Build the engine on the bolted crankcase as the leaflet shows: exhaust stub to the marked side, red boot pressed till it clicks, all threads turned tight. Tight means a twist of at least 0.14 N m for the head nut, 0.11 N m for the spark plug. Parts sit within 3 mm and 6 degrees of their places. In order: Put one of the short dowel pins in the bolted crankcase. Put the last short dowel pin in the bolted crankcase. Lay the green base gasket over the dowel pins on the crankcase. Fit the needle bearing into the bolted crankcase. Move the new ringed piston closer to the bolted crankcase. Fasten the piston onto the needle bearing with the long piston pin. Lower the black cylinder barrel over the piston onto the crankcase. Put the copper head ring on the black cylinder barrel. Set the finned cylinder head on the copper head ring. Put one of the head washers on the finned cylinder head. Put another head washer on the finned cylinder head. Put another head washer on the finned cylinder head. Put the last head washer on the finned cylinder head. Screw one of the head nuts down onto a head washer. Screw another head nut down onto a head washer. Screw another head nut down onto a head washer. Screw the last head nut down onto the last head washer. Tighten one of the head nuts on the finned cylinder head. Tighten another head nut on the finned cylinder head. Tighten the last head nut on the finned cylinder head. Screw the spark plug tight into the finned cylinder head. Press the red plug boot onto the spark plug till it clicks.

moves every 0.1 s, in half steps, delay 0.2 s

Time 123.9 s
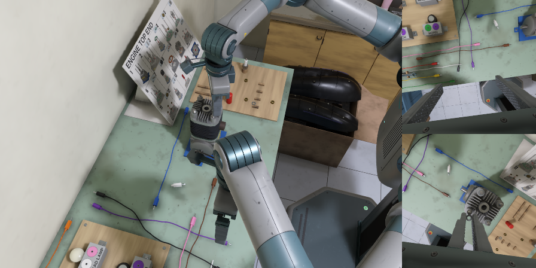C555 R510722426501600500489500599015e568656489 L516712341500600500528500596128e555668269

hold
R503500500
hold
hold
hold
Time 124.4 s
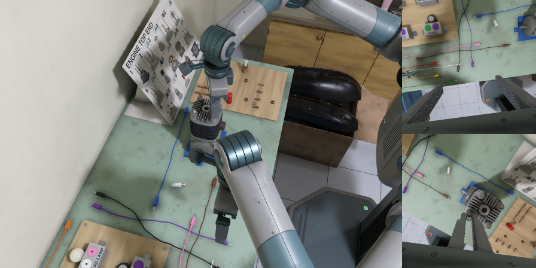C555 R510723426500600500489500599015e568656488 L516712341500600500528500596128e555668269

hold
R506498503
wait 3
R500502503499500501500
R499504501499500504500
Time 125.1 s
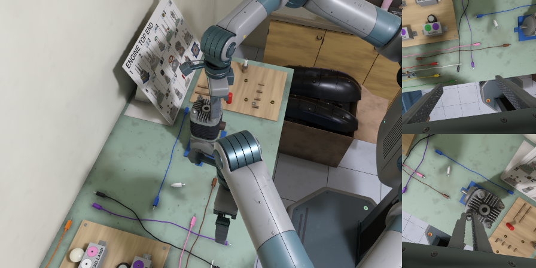C555 R510723426500600500489500599015e568656489 L516712341500600500528500596128e555668269

R500510503
R501514501
R503520503
R501524501
R501518501
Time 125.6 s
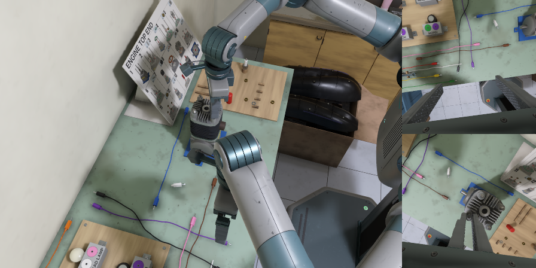C555 R510725426498600500489500599015e568657490 L516712341500600500528500596128e555668269

hold
hold
R504502501500500500505
hold
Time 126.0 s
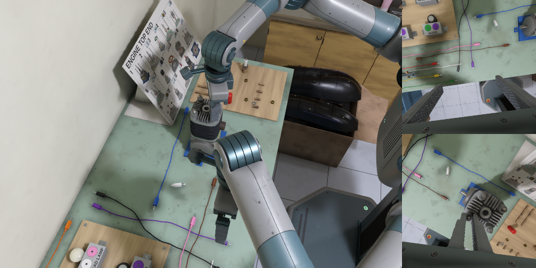C555 R510727426498600500489500599015e568658490 L516712341500600500528500596128e555668269

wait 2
R504498501
R504484501
R504468504
R513452515500496500500
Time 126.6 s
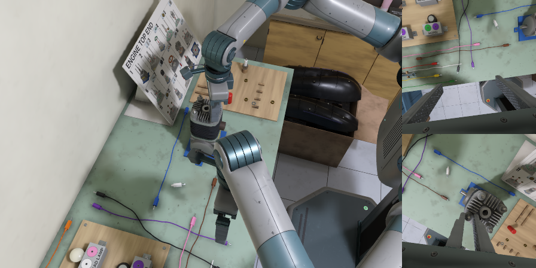C555 R510727426498600500489500599020e568658490 L516712341500600500528500596128e555668269

R527448532500490500500
R550462563500478500500
R568484590500466500500
R581514611501452499500
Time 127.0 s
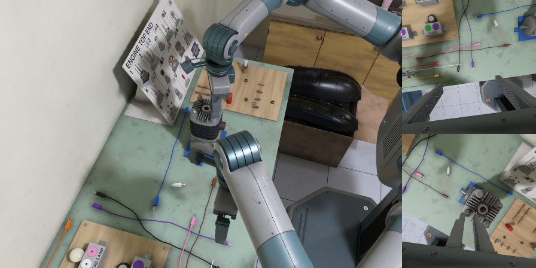C555 R512721429499600500486500599020e571655494 L516712341500600500528500596128e555668269

R587540617501442499506
R587564614501436499500e560546621
R583580610501434499500e563556616
R580594604500434497500e561564606
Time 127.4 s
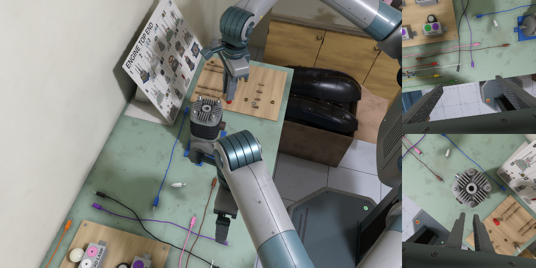C555 R524723446498600500460499592026e581658515 L516712341500600500528500596128e555668269

R577604599500434497500
R571612593500436497500
R567620586501436499500
R561624580501436499500
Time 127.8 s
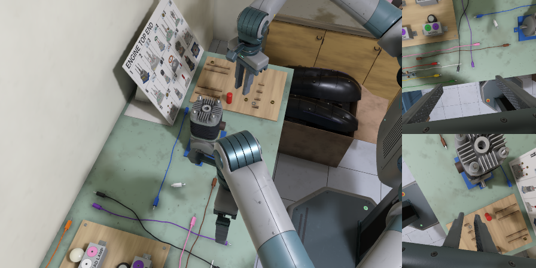C555 R537739463499600500429499570026e591669533 L516712341500600500528500596128e555668269

R556626572501440499500
R547618561501450499500e544568544
R538604546500462500500e536554532
R526580531500476500500e521542518
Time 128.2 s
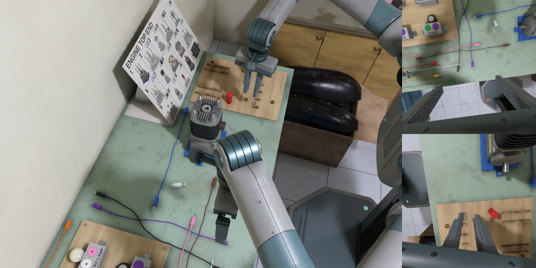C555 R546759476500600500409500541026e601683543 L516712341500600500528500596128e555668269

R516556518
R509532508
R503512503
hold
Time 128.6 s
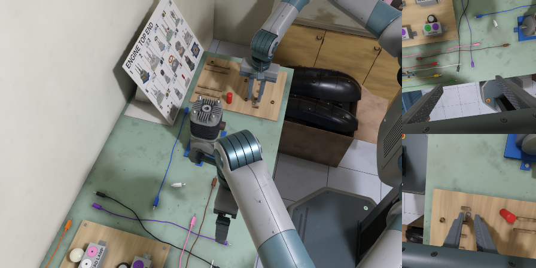C555 R551773481500600500404500528026e604688546 L516712341500600500528500596128e555668269

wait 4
R501498499
hold
hold
hold
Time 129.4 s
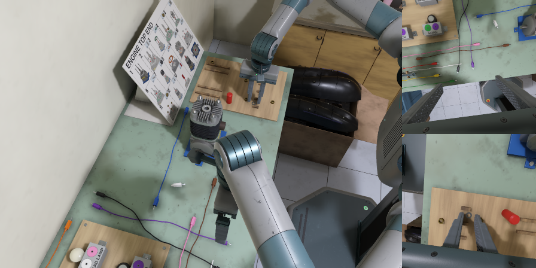C555 R551774481500600500404500528026e604689546 L516712341500600500528500596128e555668269

R503502500500500500495
R503506500
R503514500
R503520500
R503518500
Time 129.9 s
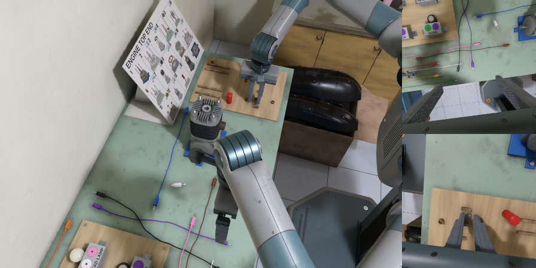C555 R551775481500600500404500528021e603689546 L516712341500600500528500596128e555668269

R501512501
hold
R501502501
R501502501500500500492
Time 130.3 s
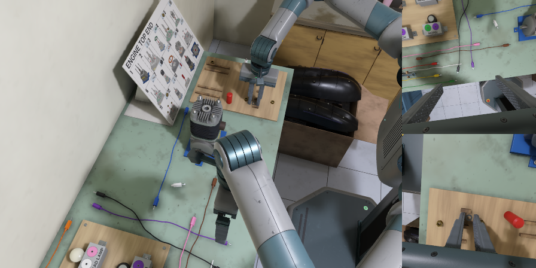C555 R551777481500600500404500528021e603691545 L516712341500600500528500596128e555668269

hold
hold
hold
hold
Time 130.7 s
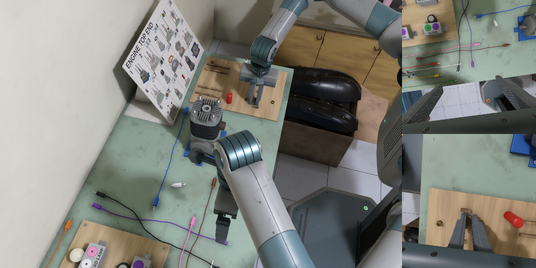C555 R551777481500600500404500528015e603691545 L516712341500600500528500596128e555668269

hold
R503484500
R501464499
R490434490
R476412482
R455394466e462442468
R438384455e446432449
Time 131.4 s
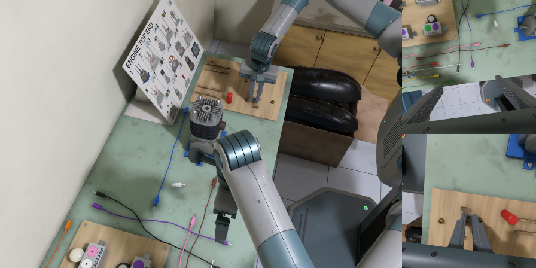C555 R549769480500600500404500528015e602687545 L516712341500600500528500596128e555668269

R425380445
R419380440
R412384435
R409390433
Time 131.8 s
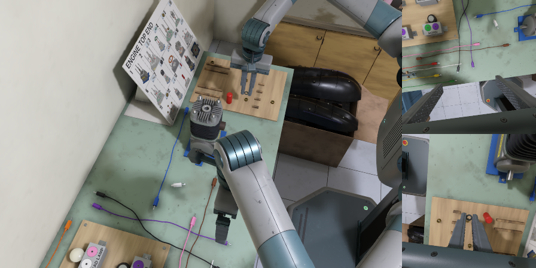C555 R537750472500600500404500528015e593676536 L516712341500600500528500596128e555669269

R403398430
R401404427
R398414424
R396424426
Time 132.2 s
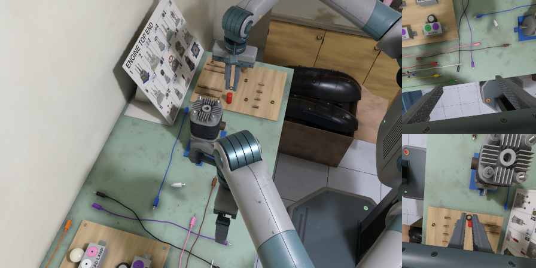C555 R521733461501600500404501528015e582667521 L516712341500600500528500596128e555669269

R405442431
R416460440
R439484456
R460500472
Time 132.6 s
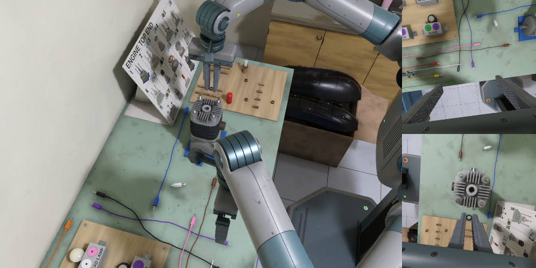C555 R505722449501600500404501528015e571663501 L516712341500600500528500596128e555669269

R482508487
hold
R500502500500500503500
R501498501
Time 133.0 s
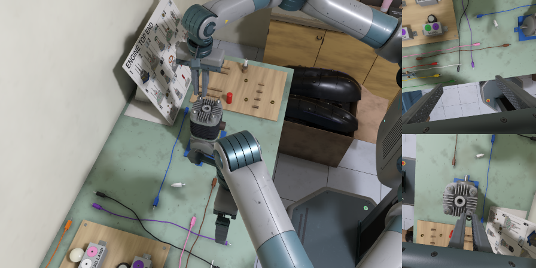C555 R499723445501600500404501528015e568664495 L516712341500600500528500596128e555669269

hold
hold
hold
hold
R504498504
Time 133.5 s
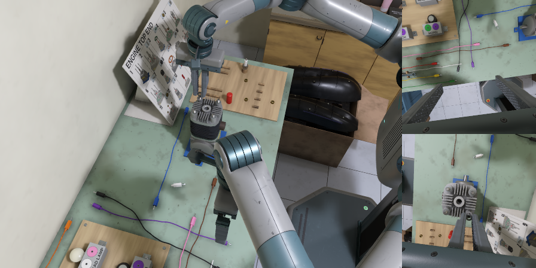C555 R499723445500600500404500528015e568664495 L516712341500600500528500596128e555669269

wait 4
R503502500
R503506500
R504512501
R504516501
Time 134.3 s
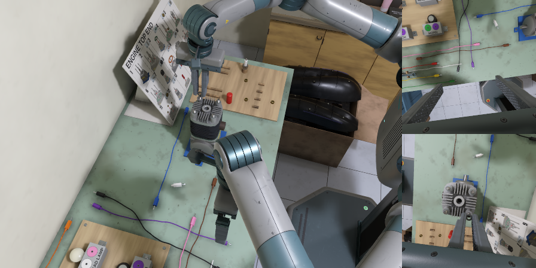C555 R499723445500600500404500528015e568664495 L516712341500600500528500596128e555669269

R504522501
R503524500
hold
R504508501
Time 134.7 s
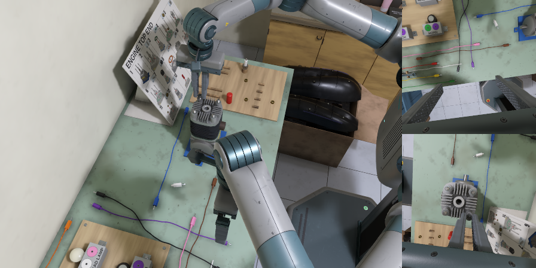C555 R499726445500600500404500528015e568666496 L516712341500600500528500596128e555669269

hold
hold
hold
R503498503
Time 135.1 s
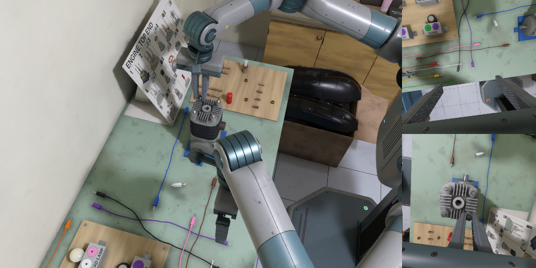C555 R499727445500600500404500528015e568666496 L516712341500600500528500596128e555669269

hold
hold
hold
R503498500500500500505
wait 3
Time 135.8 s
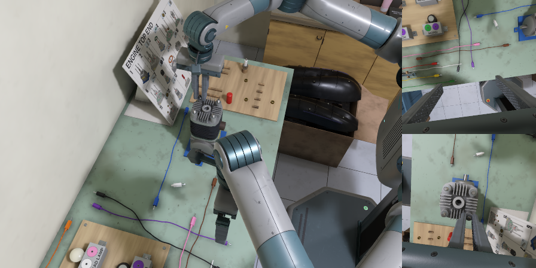C555 R499727445500600500404500528020e568666496 L516712341500600500528500596128e555669269

hold
R503488503
R504474504
R516464513499496501500
R531462525499488501500
R554478548499468501500
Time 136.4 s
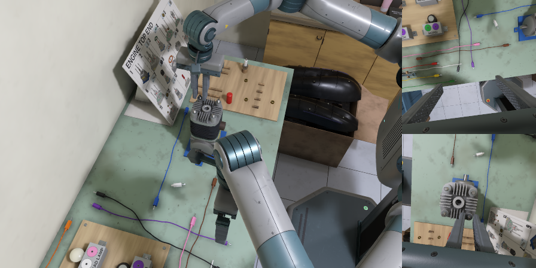C555 R499725445500600500404500528020e568665496 L516712341500600500528500596128e555669269

R575500569500444500500
R588528582500424500500
R592548583501410499505
R589564580501402499500
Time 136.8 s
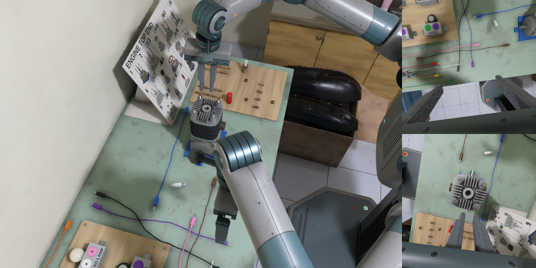C555 R508723453499600500400499508020e575665510 L516712341500600500528500596128e555669269

R584576575501400499500
R578586569500400497500
R575592566500400497500e554564576
R571598562501400499500e554560568
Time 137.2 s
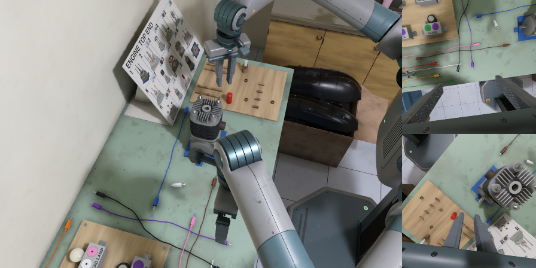C555 R522733466499600500411499455025e585674527 L516712341500600500528500596128e555669269

R568602559500400500500
R564606555500400500500
R560608553501400499500
R553608546501410499500
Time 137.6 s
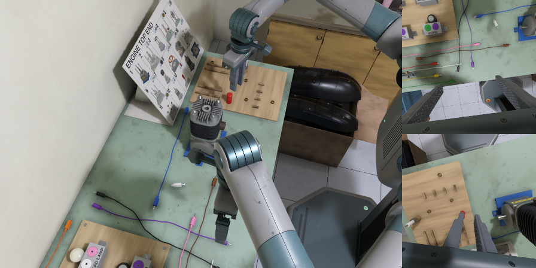C555 R532748475499600500443500418025e592681536 L516712341500600500528500596128e555669269

R547604541501424499500
R536586530500448500500
R526564520
R513536510
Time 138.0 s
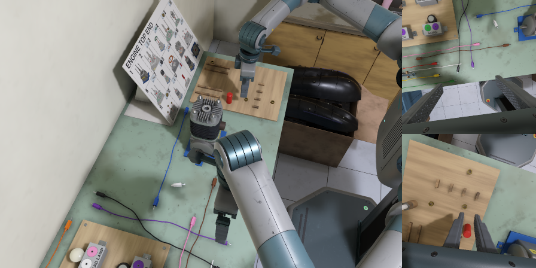C555 R542768483500600500497500400025e602694544 L516712341500600500528500596128e555669269

hold
hold
R503500500
hold
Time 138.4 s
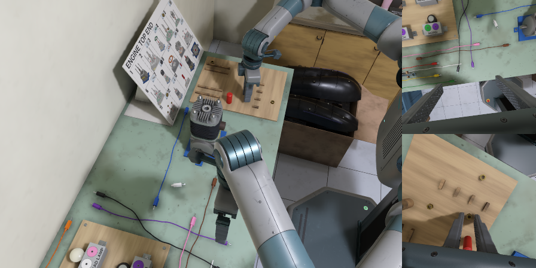C555 R544774485500600500505500400025e603697545 L516712341500600500528500596128e555669269

hold
hold
hold
R501498499
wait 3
R500508500500500500495e496498496
R500516500 Le497498503
R500518500
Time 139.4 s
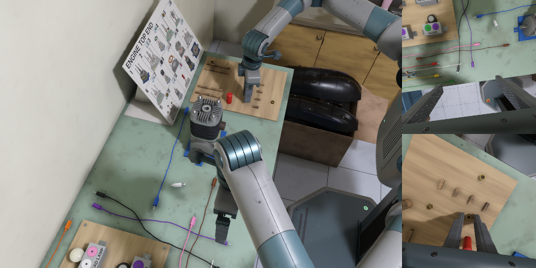C555 R544774485500600500504500400019e603697545 L516712341500600500528500596128e555669269

R503514500
hold
R503498500500500500481
hold
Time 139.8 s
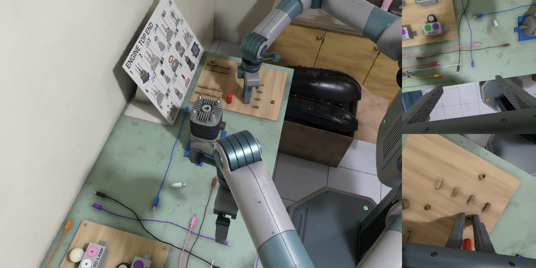C555 R543777485500600500505500400020e603698545 L516712341500600500528500596128e555669269

hold
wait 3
R501478499e494482497
R497452494
R486414483500496500500
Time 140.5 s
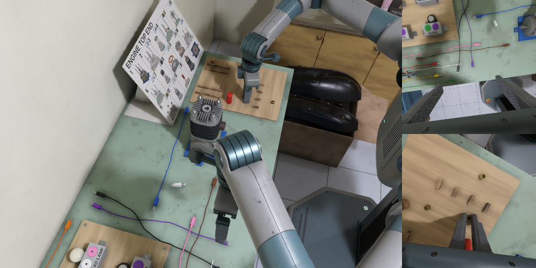C555 R543777485500600500504500400012e603698545 L516712341500600500528500596128e555669269

R473384468500490500500
R459364451500482500500
R447358437500478500500
R437360424500476500500
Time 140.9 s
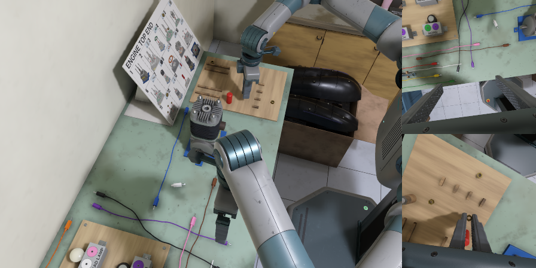C555 R540763482500600500508500400012e599689542 L516712341500600500528500596128e555670269

R430368417500476500500e422428417
R423376410500474500500e419426403
R417384404500474500500
R412398396500474500500
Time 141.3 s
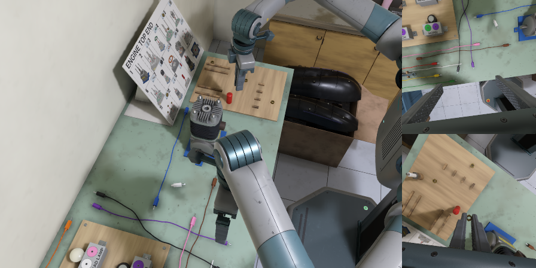C555 R530741469500600500521500402012e586677529 L516712341500600500528500596128e555669269

R406408390500476503500
R402426383500476503500
R400446382500476503500
R406472387500478503500
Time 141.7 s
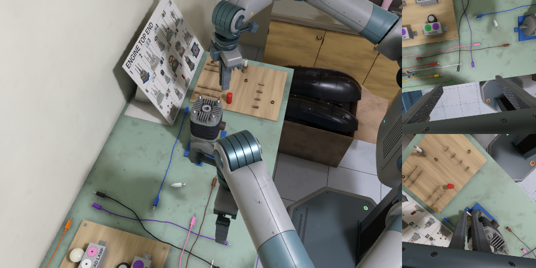C555 R515724452501600500535500406012e573668508 L516712341500600500528500596128e555669269

R416496403500484503500
R437514430500490503500
R460524458
R482520482
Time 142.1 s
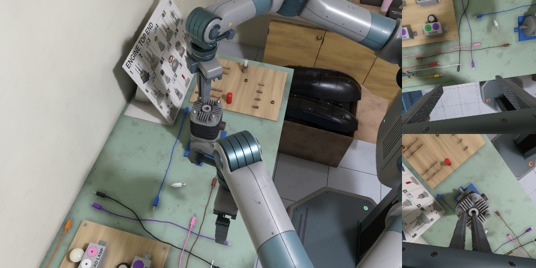C555 R499719434501600500546499411012e564667484 L516712341500600500528500596128e555669269

hold
hold
R503500500
hold
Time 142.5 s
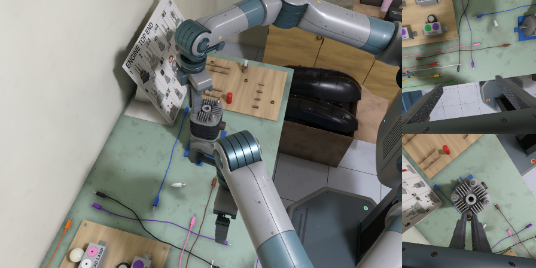C555 R495722430500600500547500412012e562668481 L516712341500600500528500596128e555669269

hold
R501502501
R500506503
R500510503
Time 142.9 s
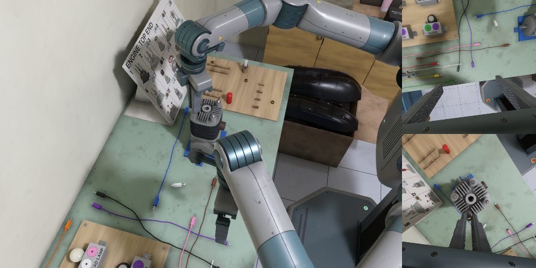C555 R495723430500600500547500412012e562669481 L516712341500600500528500596128e555669269

R501512501
R503514500
R503514500499508501500e499502499
R504510501499548501500e501480496
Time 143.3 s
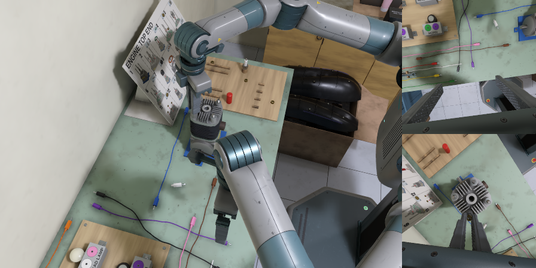C555 R495724430500600500547500412012e562670481 L516712341500600500528500596128e555669269

R501504501499594501500
R503502503500628500500
R503502503500644500500
R503502503500648500500
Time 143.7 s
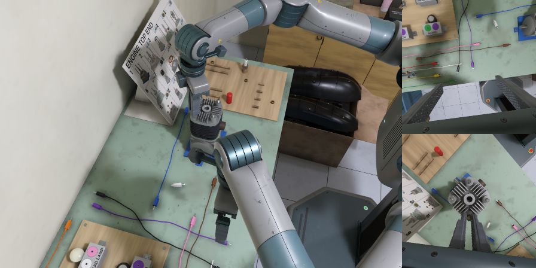C555 R495726430500600500518500402012e563666481 L516712341500600500528500596128e555669269

R504502501500650500500
R504502501500652500500
R504502501500652500500e503484492
R503502500500652500500
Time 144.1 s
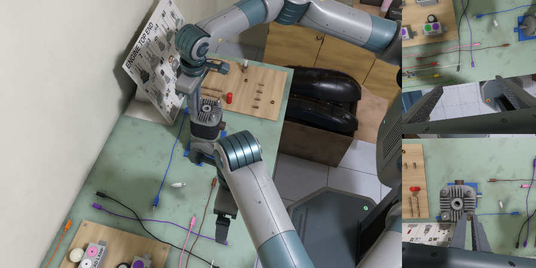C555 R495726430500600500439500421012e563664481 L516712341500600500528500596128e555669269

R503502500500650500500
R503502500500648500500
R503502500500644500500
R503502500500642500500
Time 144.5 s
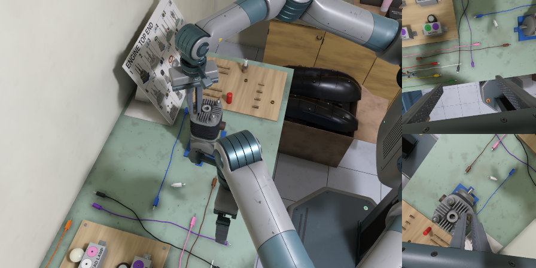C555 R495726430500600500400500494012e564661480 L516712341500600500528500596128e555669269

R503502500500644500500
R503502500500648500500
R501502499500650500500
R501502499501650501500
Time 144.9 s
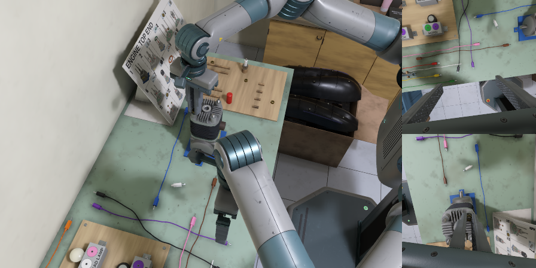C555 R495726430500600500427500569012e565658479 L516712341500600500528500596128e555669269

R501502499501650501500
R501502499501652501500
R501502499500654500500
R501502499500656500500
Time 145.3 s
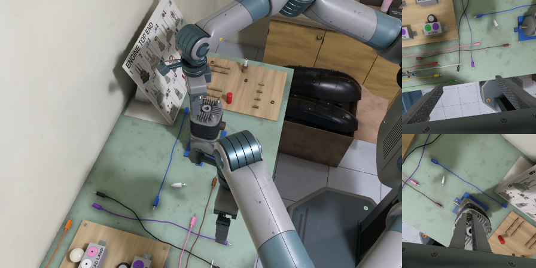C555 R495726430500600500504500600012e566655478 L516712341500600500528500596128e555669269

R501502499500656500500
R500500500500658500500
R500500500500658500500
R500500500501658501500
